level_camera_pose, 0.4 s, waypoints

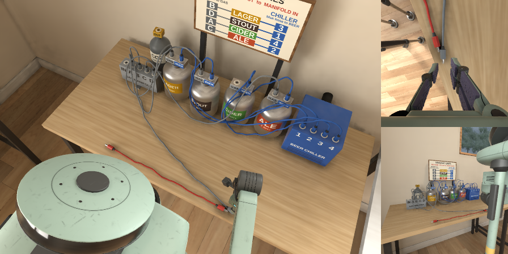R 184 1086 317, 0 100 0, 70 0 71, 27. Base. Camera 1950, 1 85 52, 100 -1 0
R546772329500600500570500571027 B500500500

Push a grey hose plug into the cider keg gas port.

R544787331501600500572500570027
